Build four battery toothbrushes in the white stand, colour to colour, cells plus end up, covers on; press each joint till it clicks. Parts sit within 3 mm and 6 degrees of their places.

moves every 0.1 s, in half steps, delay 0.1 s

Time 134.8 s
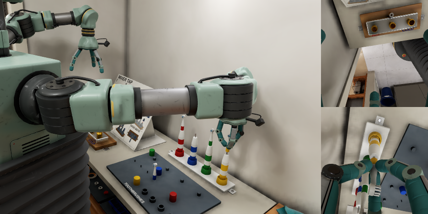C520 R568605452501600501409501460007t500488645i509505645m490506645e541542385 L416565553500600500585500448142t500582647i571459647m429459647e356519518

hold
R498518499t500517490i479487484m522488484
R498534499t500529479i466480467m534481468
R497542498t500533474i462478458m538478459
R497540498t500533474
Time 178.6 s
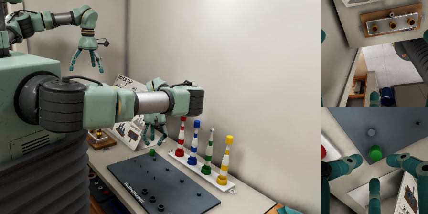C520 R499632496500600500408500540041t500472647i524514646m475514646e523561430 L416565553500600500585500448142t500582647i571459647m429459647e356519518

hold
hold
hold
hold
R501526498t500508500i494496500m507496500
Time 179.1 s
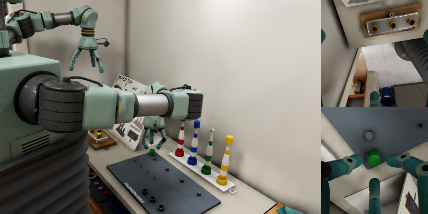C520 R499634496500600500408500540040t500472647i524514646m475514646e523562430 L416565553500600500585500448142t500582647i571459647m429459647e356519518

R501552498t500511500i491494500m510494500
R500556497t500510500i491494500
R500538497t500503499i496498499m505497498
Rt500502500i498499500m502499500
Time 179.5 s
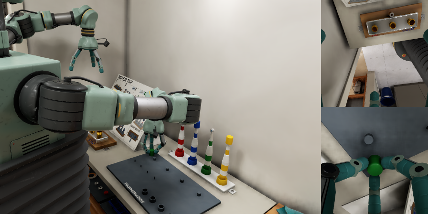C520 R499642496500600500408500540022t500481646i517510646m484509646e522567430 L416565553500600500585500448142t500582647i571459647m429459647e356519518

R500506497t500504498i496498498m504498498
Rt500508497i490495496m509495496
Rt500510496i487493494m512493494
Rt500510495i487493493m513492493
R500494497
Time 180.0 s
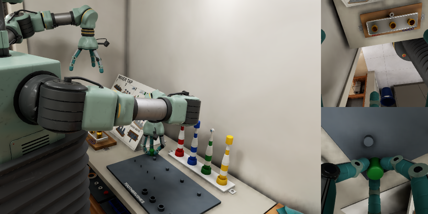C520 R499642496500600500408500540019t500483646i516509646m485508646e522567430 L416565553500600500585500448142t500582647i571459647m429459647e356519518

R500472497t500509496m513493494
R504442495t500507497i490494495m511495495
R516408489t500506498i492495496m509496496
R533384480
R553374470
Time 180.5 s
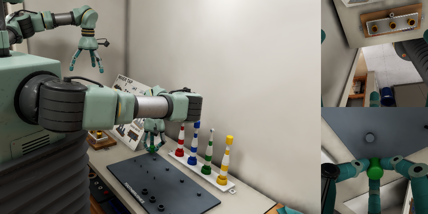C520 R500633495500600500408500540019t500483646i516509646m485509646e524560428 L416565553500600500585500448142t500582647i571459647m429459647e356519518

R568374463i491496496
R578380459500500500500
R588386456
R592392454
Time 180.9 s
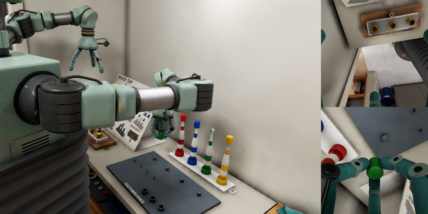C520 R511614490500600500408500540019t500483646i516509646m485509646e530548420 L416565553500600500585500448142t500582647i571459647m429459647e356519518

R597398451
R601402449
R605408447
R609414445
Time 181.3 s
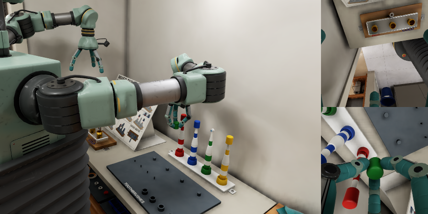C520 R529597481500600500408500540019t500483646i516509646m485509646e534538410 L416565553500600500585500448142t500582647i571459647m429459647e356519518

R612422444
R617438441
R616460439
R596496449
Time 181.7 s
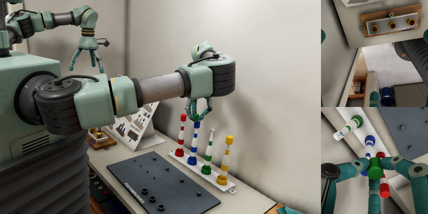C520 R544587474500600501408499540019t500483646i516509646m485509646e536532402 L416565553500600500585500448142t500582647i571459647m429459647e356519518

R566524465
R536530479
hold
hold
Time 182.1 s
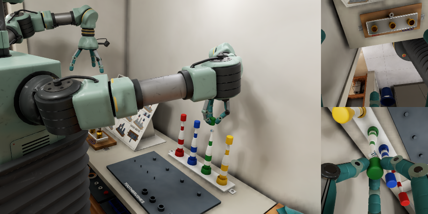C520 R555590468499600500408499540019t500483646i516509646m485509646e538534399 L416565553500600500585500448142t500582647i571459647m429459647e356519518

hold
hold
hold
hold
R498500499t500513493i484491491m516492491
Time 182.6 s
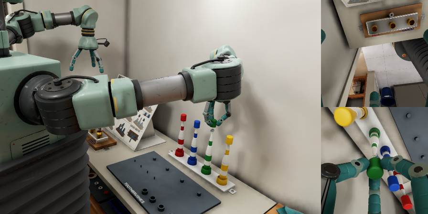C520 R556590468500600500408500540019t500483646i516509646m485509646e538534399 L416565553500600500585500448142t500582647i571459647m429459647e356519518

R500504500501500498500t500521488i475486483m526486483
R498512499t500523486i471484479m529484479
R498520499t500523486i470483478m530483478
R497526498t500523486i469483477m530483477
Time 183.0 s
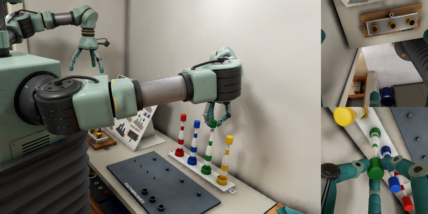C520 R556593468500600501408500540017t500485645i516509645m486509645e538535398 L416565553500600500585500448142t500582647i571459647m429459647e356519518

R498530499m531483477
R498532499t500524486i468482476m531483476
R497532498
R497530498i468483476
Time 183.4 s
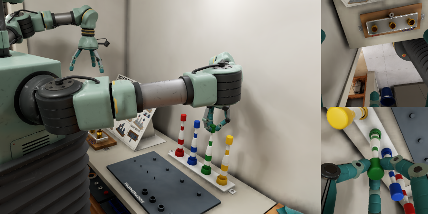C520 R556598468500600501408500540017t500485645i516509645m486509645e538538398 L416565553500600500585500448142t500582647i571459647m429459647e356519518

R497528498
R498528499
R500534497t500526483i465481472m534481472
R500538497t500529480i462479467m537479467
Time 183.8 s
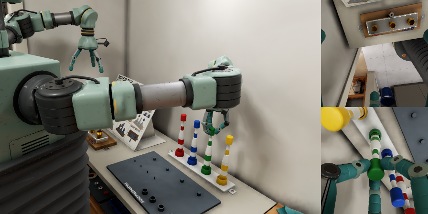C520 R555600468501600502408500540017t500485645i516509645m486509645e539540398 L416565553500600500585500448142t500582647i571459647m429459647e356519518

R501538496t500533476i460477462m540476461
R501538496t500533476i459477461m540476460
R504534495
R502520494
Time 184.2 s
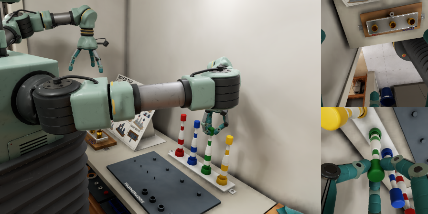C520 R555600469501600502408500540016t500486644i515508644m486509645e539541399 L415565553500600500585500448142t500582647i571459647m429459647e356519518

R503504492
R503492492
R502484494
R499482494
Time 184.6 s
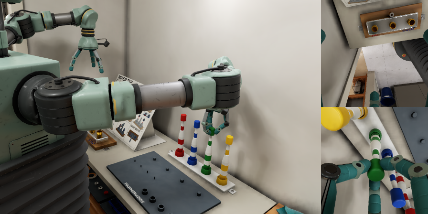C520 R556600468500600501408500540016t500486644i515508645m486509645e539540399 L416565554500600500585500448142t500582647i571459647m429459647e356519518

R496482495
Rt500529480i463479468m537479467
Rt500524485i468482476m532482475
Rm531482476
